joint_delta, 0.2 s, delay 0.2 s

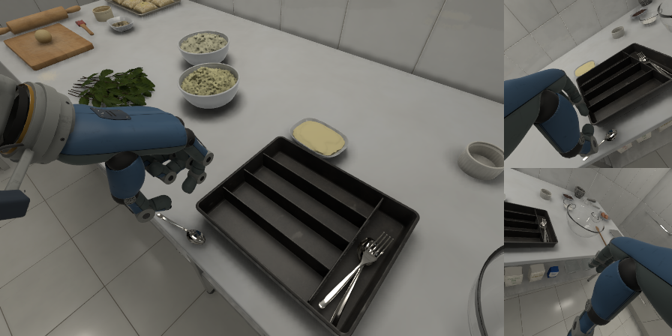R joints 144 3 48 113 91 46 -77, 598 42 238, 0 0 -100, 100 0 0, 154, tips 26 -17 196, 37 167 199, 7 168 200, -22 168 194. L joints 140 -20 -25 127 -27 15 73, 607 436 127, 6 -2 -100, -73 -68 -3, 10, tips 29 -50 176, 31 -101 179, 11 -70 120, -18 -65 106. Torso joints 326. Camera 743 155 521, 0 65 -76, 100 -4 -3

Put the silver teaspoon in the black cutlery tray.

R500500500500499500501500 L438464486516578468547501t500500500i500500500m500500500r500500499
